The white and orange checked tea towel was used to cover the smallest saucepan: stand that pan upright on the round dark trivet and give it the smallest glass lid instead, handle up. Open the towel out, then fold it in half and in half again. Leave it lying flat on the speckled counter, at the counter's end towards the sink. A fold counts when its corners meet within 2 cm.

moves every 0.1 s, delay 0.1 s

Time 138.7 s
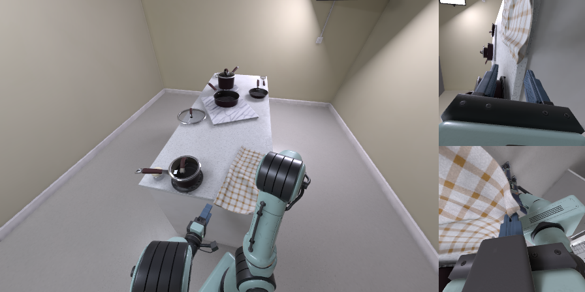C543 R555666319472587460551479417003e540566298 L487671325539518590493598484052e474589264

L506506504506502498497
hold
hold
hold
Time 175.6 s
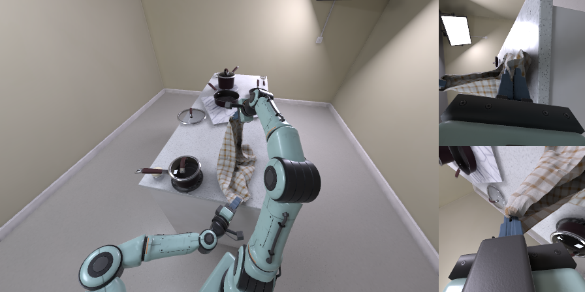C543 R518598409473571565511570429003e535565296 L520663332559521578480597488006e417628266

hold
hold
Re494499501
R499500500
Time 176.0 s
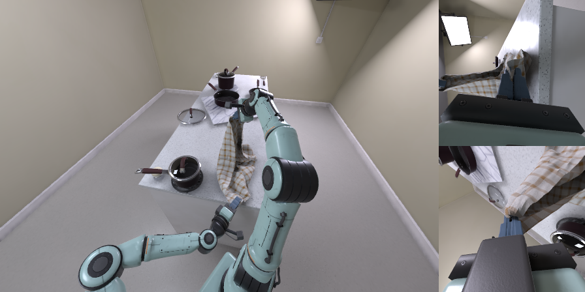C543 R518598409473571565511570429003e534564296 L520663332559521578480597488006e417628266

Re492499501
hold
R500500501e491499501
R498500505501502501500 L500497500500500501500
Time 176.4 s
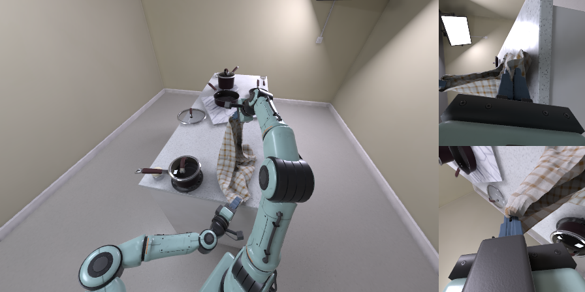C543 R518598408473571565511570429003e531564296 L521663332559521578480597488006e417628266

R494500512502503502500 L499493499499501502500
R487500521503506504500 L498486498499502504500
R483498529505508506500 L498481496498503506500
R480496536507510508500 L498477495498504508500
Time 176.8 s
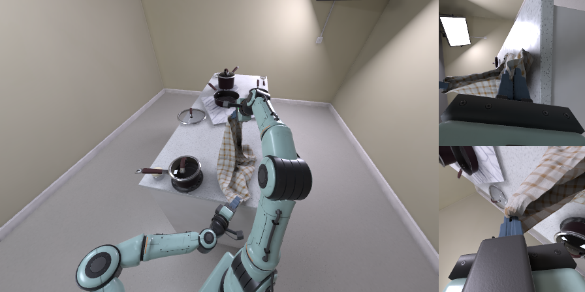C543 R515598413474569568506571430003e536567300 L520660332560524577477597488006e418621265

R476495541509512509500 L498474494498505509500
R472496545510513510500 L497471494498506509500
R469496549510514510500 L496469494498506510500
R466498551510514510500 L496469494497506510500
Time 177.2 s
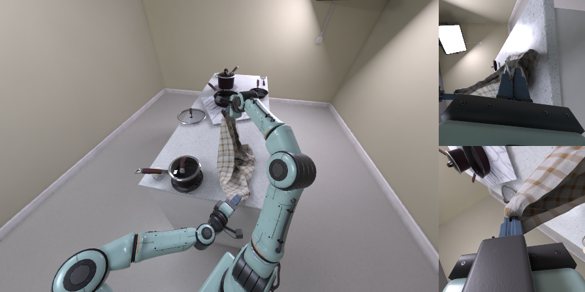C543 R508597425476560576492577436003e541573309 L519653330561530573468594488006e419608261

R462505549509513510500 L497475494497505509500
R457514542508510510500e472531539 L497483496498505506500
R454524530505505508500 L497496497498504502500
R453533520502501507500 L497506499498503498500
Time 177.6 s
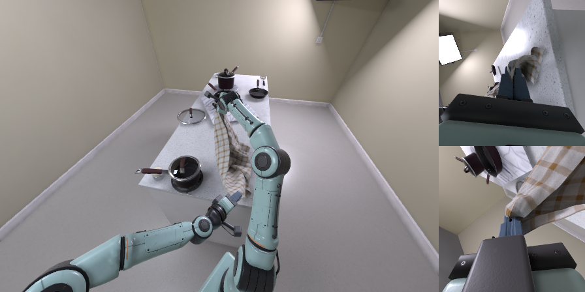C543 R496598441482550585473580447003e534583323 L518644328562539568457590488006e423591252

R453538513500499505500 L497513500498502496500
R454542510500497505500 L498517501498502495500
R456545507500497504500 L499523502499501493500
R460549503500496502500 L500528503499500492500
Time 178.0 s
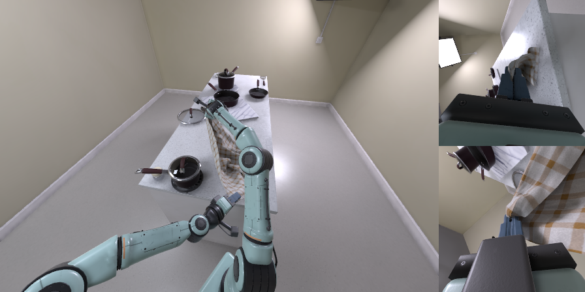C543 R478612448477547585467579448003e525592332 L517647328566538565461591487006e419598254

R463552500500496501500 L502534503500498490500
R468551498500496500500e489514510 L503534503500498490500
R475542497500496500500e491512508 L503530502500498492500
R482532498e494510506 L502522502500499494500
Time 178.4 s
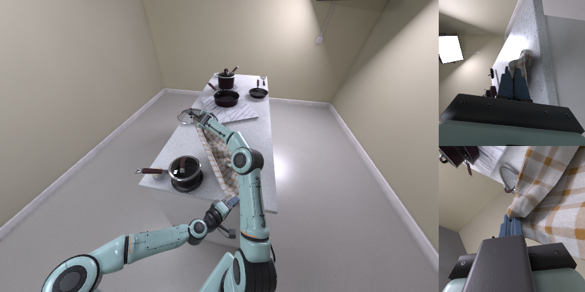C543 R467627448474547584468578446003e521596334 L518657329568532566470594486006e414614260

R487523498500498500500 L502517502500499495500
R488522498500498500500e488503501 L501515501500499496500
R489520499e478497496 L501515501500499496500
R490519499e472494493 L500514501500499496500
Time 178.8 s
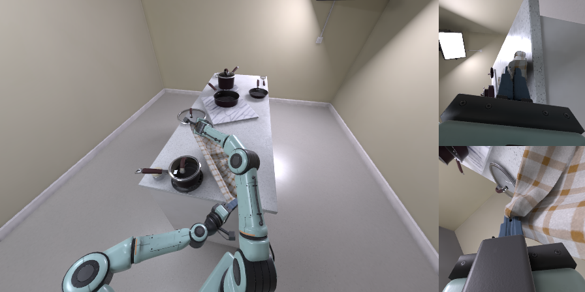C543 R461638447471547583470578445003e517598336 L518665330569527567477596486006e411629262

R492513499500499500500e474494493 L501512501
R496507499 L501507501500499498500
hold
hold
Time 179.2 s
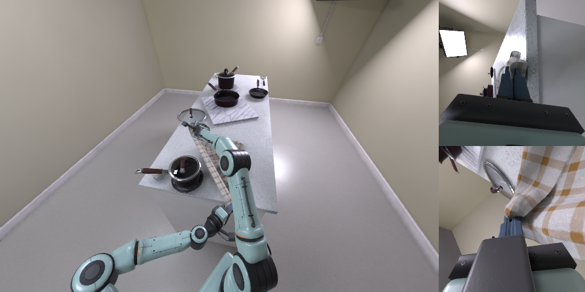C543 R458643447470547583471578445003e510597334 L519668331570524568480597486006e411635262

hold
L500500499
hold
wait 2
R503499494498500499500 L500502500500500499500
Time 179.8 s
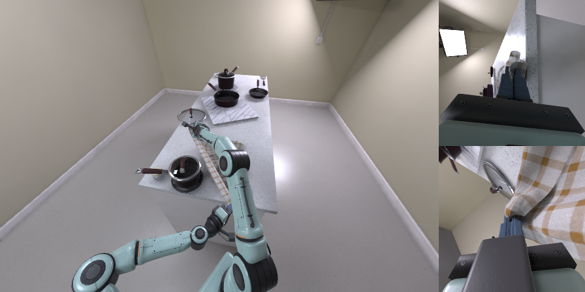C543 R458643447470547583471578445003e510597334 L519668330569524568480597486006e411635262

R508497486495501498500 L501504501500500498500
R516494471490501498500 L502508502501499496500
R523491458486502497500 L502510503502498495500
R527485449483501498500 L502511502502497494500e500539497
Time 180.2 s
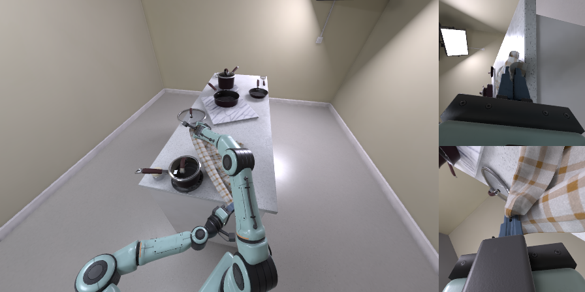C543 R463642439472555578472574438003e516590330 L519670331570521568484598486006e411641262

R528479445483500498500 L501509502502497495500e500534496
R528473445484498500500 L501506501e501524497
R527468447486497501500 L501504501501498498500e501514499
R527464448488497501500 Le501508500
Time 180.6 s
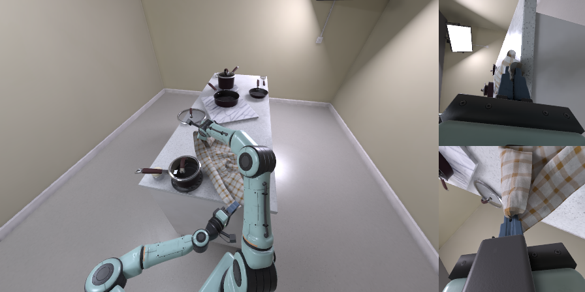C543 R471635423472567568473563427003e525581322 L520673331569517570488599488006e411650261

R526463449488497501500 L501502500
R527465448488497502500 L500502500500499499500
R527469447487497503500 L501502500500498499500
R529480445487496503500
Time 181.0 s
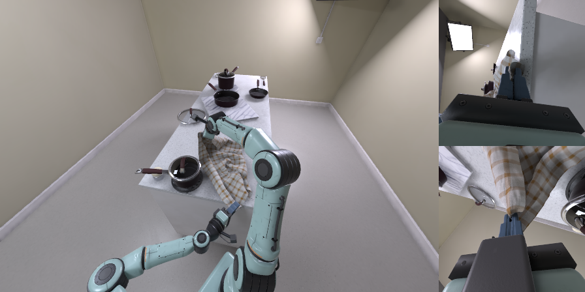C543 R480623406469575558475552418003e532570308 L520674331568516571489599488006e411652261

R530493444487494503500
R532507444487493504500 L500500500500499500500
R532516444487493505500
R532522444487493505500 L501500500500499500500
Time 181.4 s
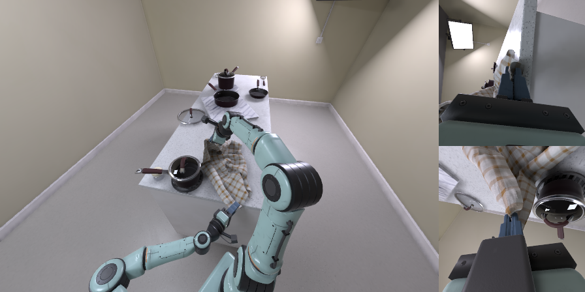C543 R490620387462582544478539410003e533563291 L520674331567516573490599488006e412653262

R531524445488493505500
R530526447488493504500 L501500499500499500500
R529529449488494504500
R526533454489494503500
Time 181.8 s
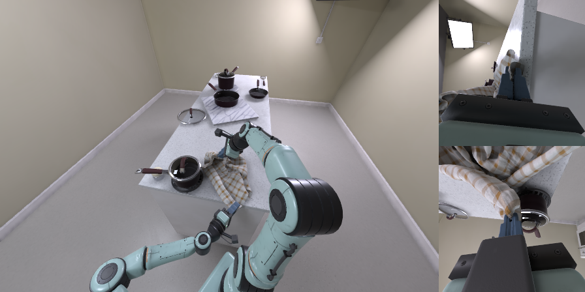C543 R501630366454585528485523404003e533559278 L520674331566516573490599488006e412653262

R523537458490495503500
R520540463491495503500
R519542465491495502500
R518542466491495502500
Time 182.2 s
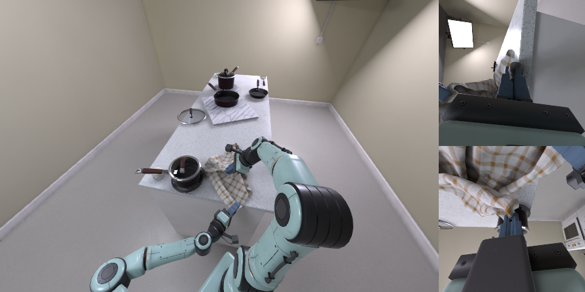C543 R509643353450585515490512401003e534559276 L520674331566516573490599488006e412653262

R517541467491495502500
R515534472493496502500
R511526479495497501500
R507515488497498500500
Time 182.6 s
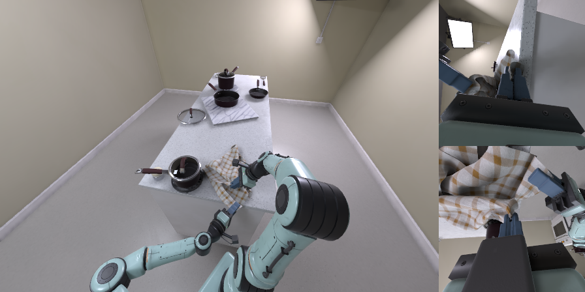C543 R513654343447585506494504400003e536560279 L520674331566516573490599488006e412653262

hold
hold
hold
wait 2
L500499500500500500509
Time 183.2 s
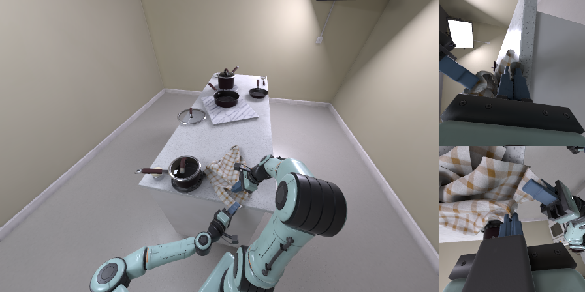C543 R515657341447585504496502400003e536560281 L520674331566516573490599488006e412653262

L500499500500500500510
L500497500500500500508
L500497500500500500504
L500496500
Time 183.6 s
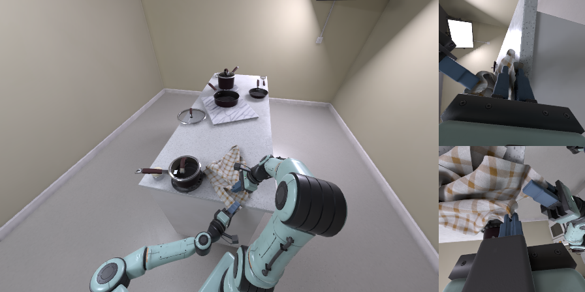C543 R515657341447585504496502400003e536560281 L520673331566516573490599488017e412653262

L499497501
L496498504
L493499507
L490500510
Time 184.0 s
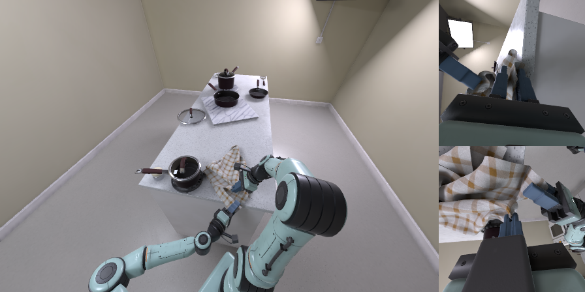C543 R515657341447585504496502400003e536560281 L520672332566516573490599488020e412652262

L489500512500499500490
L492502510500500500500
L495503505500500500480
L498504501
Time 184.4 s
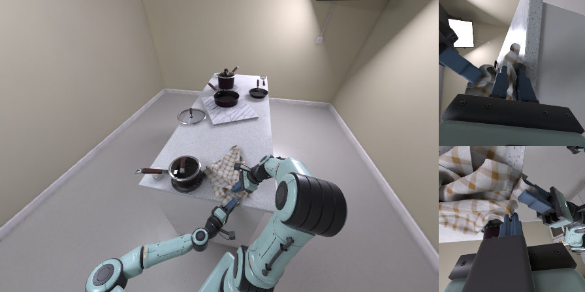C543 R515657341447585504496502400003e536560281 L517672335566516573490599488020e411651261

hold
hold
hold
L500501500
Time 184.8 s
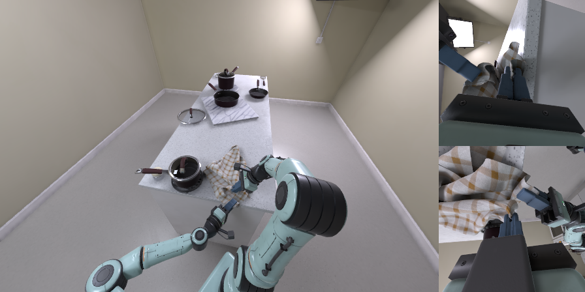C543 R515657341447585504496502400003e536560281 L516673335566516573490599488006e411652261

hold
L500499500499499499500
L500497499498497497500
L501493497495495493500
L501491495493493490500
L501490495492492488500
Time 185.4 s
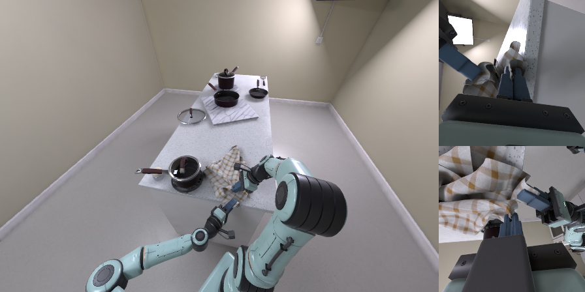C543 R515657341447585504496502400003e536560281 L517672334564515575495599484006e411653261

L500490495492492488500
L500491496494493490500
L500493497495495493500
hold
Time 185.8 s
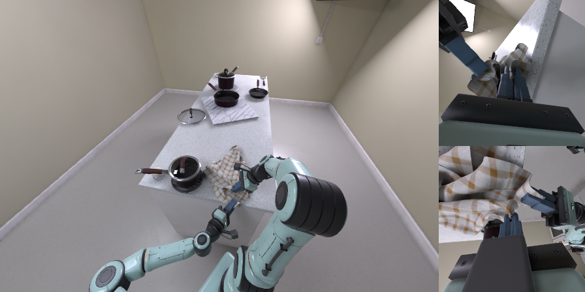C543 R515657341447585504496502400003e536560281 L517669333559514579509597476006e412657260

hold
hold
hold
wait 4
L500500500500500500506
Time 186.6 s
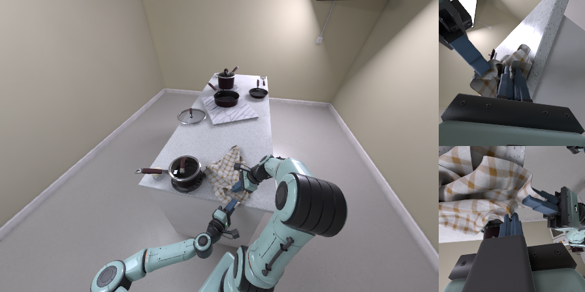C543 R515657341447585504496502400003e536560281 L517668333558514580511596474006e412657261

R500499500
L500500500500500500507
hold
L500500500500500500508
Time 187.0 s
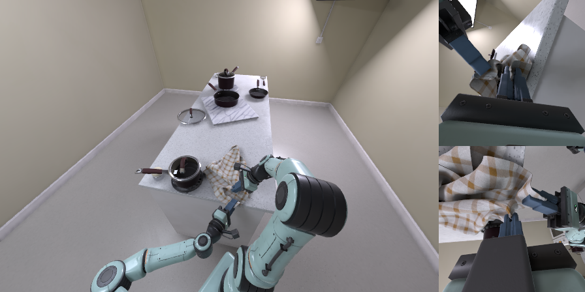C543 R515657341447585504496502400003e536560281 L517668333558514580511596474007e412657261

hold
R500499501 L500500500500500500510
hold
hold
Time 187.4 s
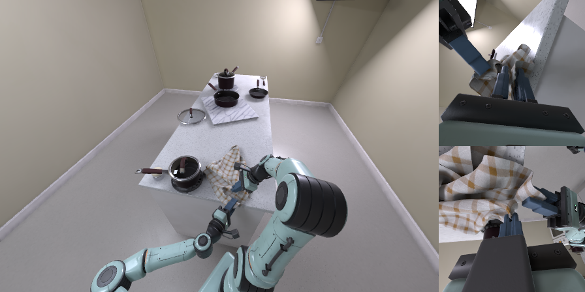C543 R515656341447585504496502400003e536560281 L517668333558514580511596474017e412657261

R501499500
hold
L500501500500500500492
R500500500
hold
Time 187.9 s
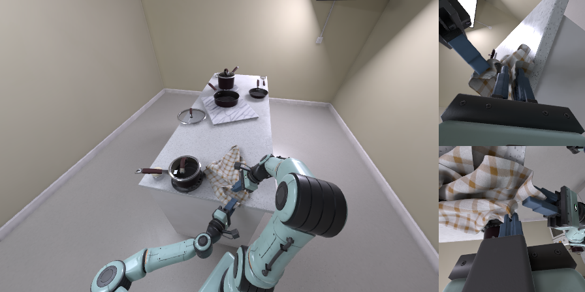C543 R515656342447585504496502400003e536560281 L517668333558514580511596474017e412657261

L500500500
hold
L500500500500500500503
hold
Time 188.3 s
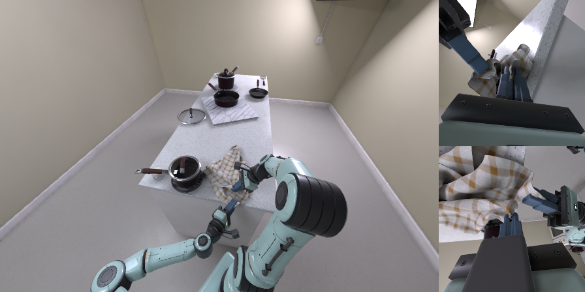C543 R515656342447585504496502400003e536560281 L517668333558514580511596474007e412657261

hold
R500499500
L500500500500500500504
R501498500
L500500500500500500503
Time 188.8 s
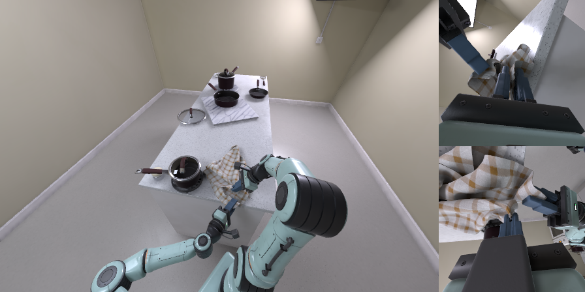C543 R515656342447585504496502400003e536560281 L517668333558514580511596474014e412657261

R501498500
hold
hold
R500499501 L500500500500500500505
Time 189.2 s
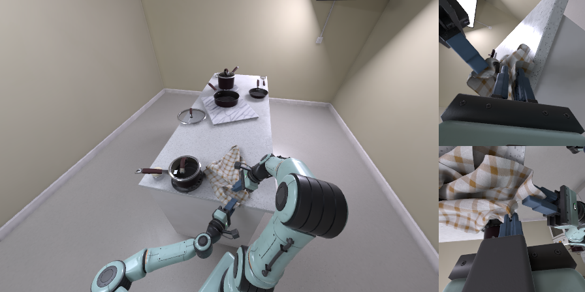C543 R515655342447585504496502400003e536560280 L517668333558514580511596474017e412657261

R501499501
R501498501
hold
L500500500500500500505
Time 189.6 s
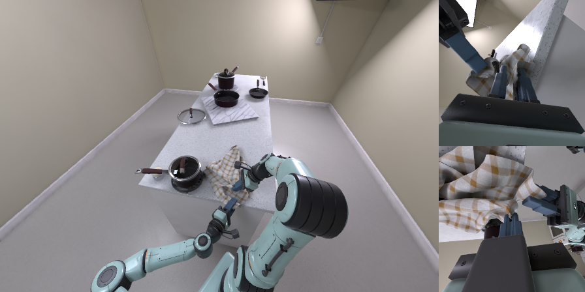C543 R515655342447585504496502400003e536560280 L517668333558514580511596474022e412657261

R500499500
hold
R501498500
L500500499500500500505
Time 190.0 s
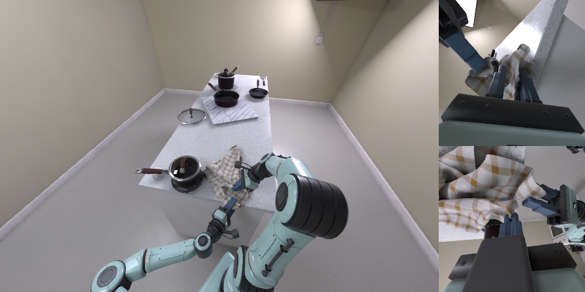C543 R515655342447585504496502400003e536560280 L517668333558514580511596474027e412657261

R501498501
hold
L500501500
R500499500 L500501500500500500505
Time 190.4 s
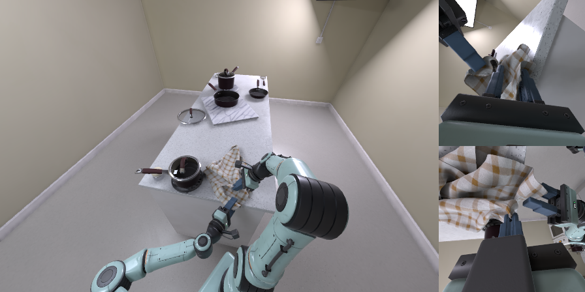C543 R516654342447585504496502400003e536560280 L517668332558514580511596475032e412657261

hold
R501498500
hold
R501498500 L500500500500500500503
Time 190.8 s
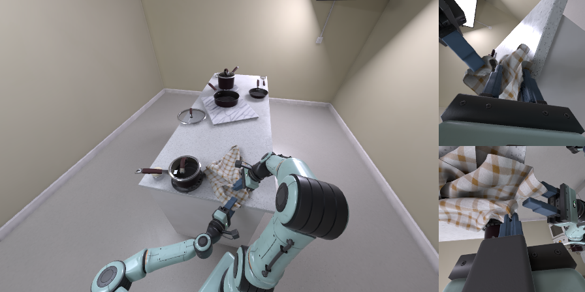C543 R516654342447585504496502400003e536560280 L517668332558514580511596475037e412657261

hold
hold
hold
R500499501 L500500500500500500503
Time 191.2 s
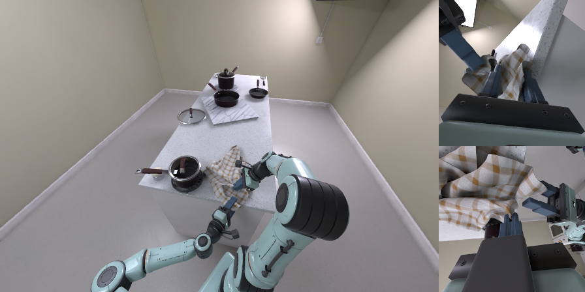C543 R516653342447585504496502400003e536560280 L517668332558514580511596475040e412657261

hold
hold
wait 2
R500499500 L498500502
L494500504
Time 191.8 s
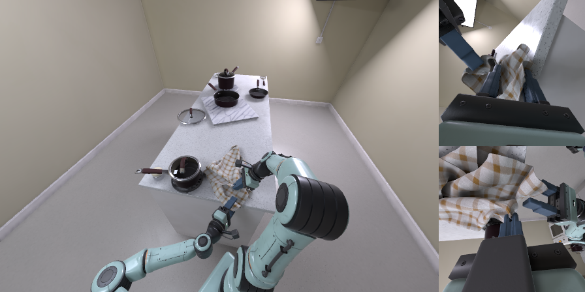C543 R516653342447585504496502400003e536560280 L517668332558514580511596475043e412657260

R501498500 L489500507
R500497500 L485500508
R500497500 L484500509
R500497500 L486500508
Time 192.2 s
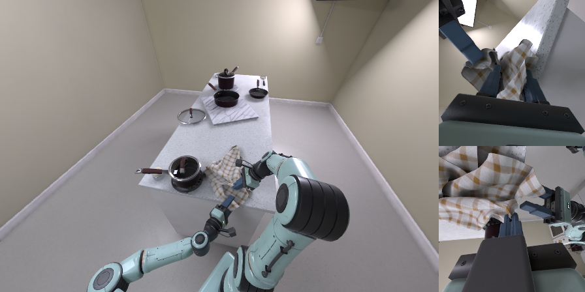C543 R516652342447585504496502400003e536560279 L512668335558514580511596474043e409656259

L490500506
hold
hold
hold
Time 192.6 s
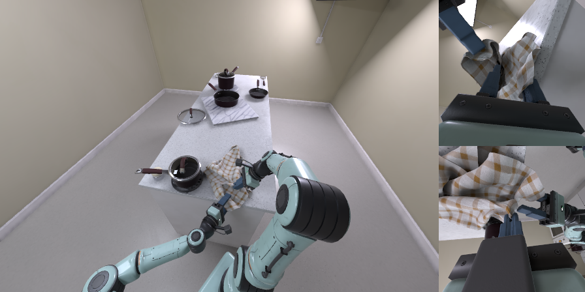C543 R516652342447585504496502400003e536560279 L510668337558514580511596474043e408655257

hold
L499500500501503500500
L498499499501507501500
L495499499503513502500
L495498497504518503497
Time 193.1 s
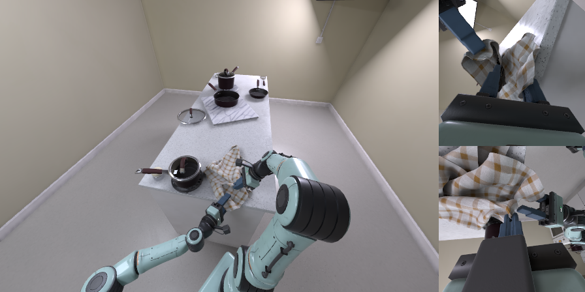C543 R516652342447585504496502400003e536560279 L509668336563514576509596475043e406654256

L493499497504521504500
L493498496504521504500
L494498497503518504500
L496498498503514503500
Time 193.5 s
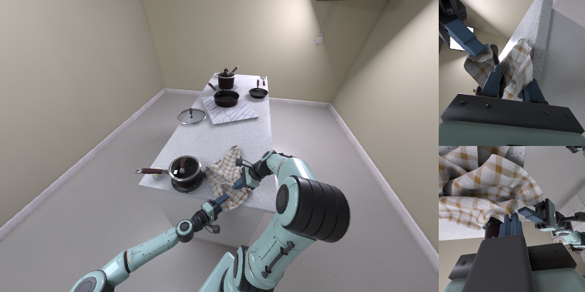C543 R516652342447585504496502400003e536560279 L507668336577514562500598479040e404650254

L498499499
L500500499501504501500
hold
L500500500500501500480
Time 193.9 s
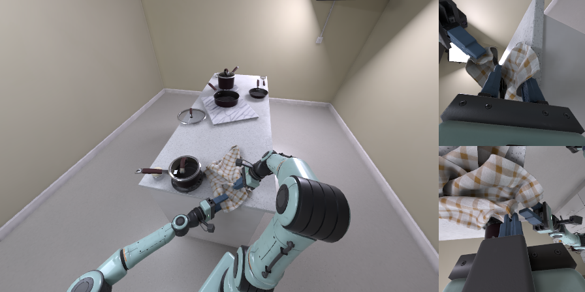C543 R516652342447585504496502400003e536560279 L507668335583514554496598481040e403647254

L500500500
hold
hold
L500500500500500500480
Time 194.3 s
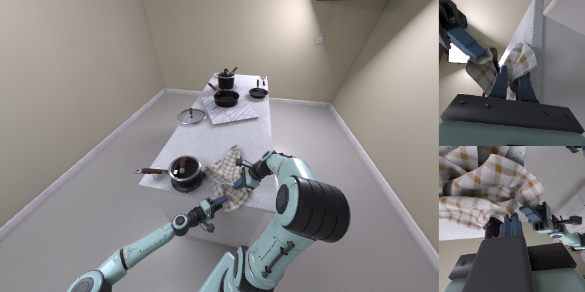C543 R516652342447585504496502400003e536560279 L506668335583514554496598481020e403647254

hold
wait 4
L501500500500499500500
L503500500499498499500
L508499499498495499500
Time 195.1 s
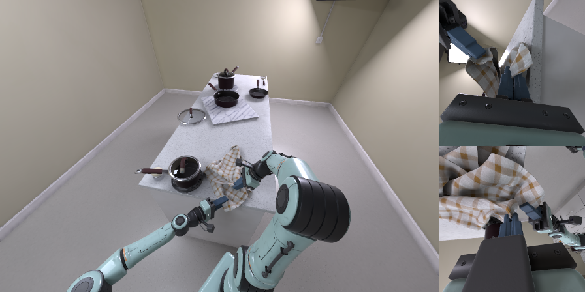C543 R516652342447585504496502400003e536560279 L507668335583514554496598481006e403647254

L515499498497491497500
L522499497496488497500
L526499497496485496500
L527499497496485496500
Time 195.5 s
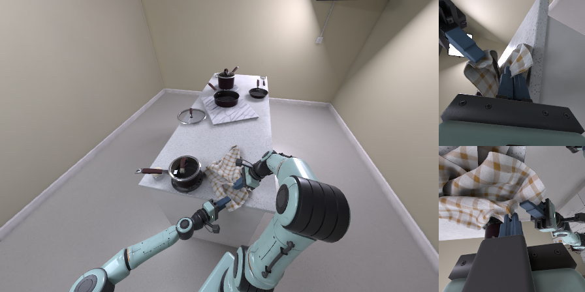C543 R516652342447585504496502400003e536560279 L512667335577514562501597477006e406649257

L522499497496487497500
L515500498497491498500
L507500499498495499500
hold
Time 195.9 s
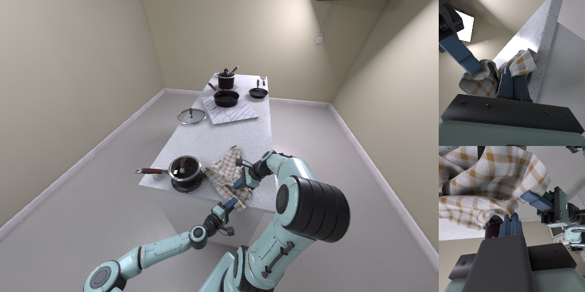C543 R516652342447585504496502400003e536560279 L519667334568514572508596473006e411652261

hold
L500500500
hold
hold
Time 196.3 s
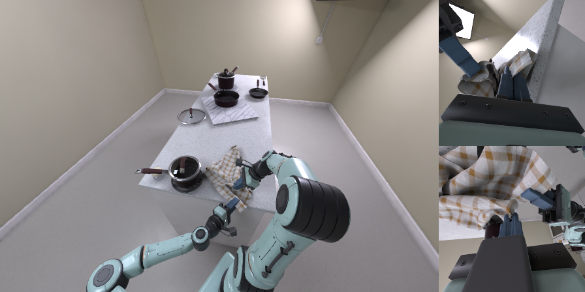C543 R516652342447585504496502400003e536560279 L519667333568514572508596473006e411652261

hold
hold
hold
hold
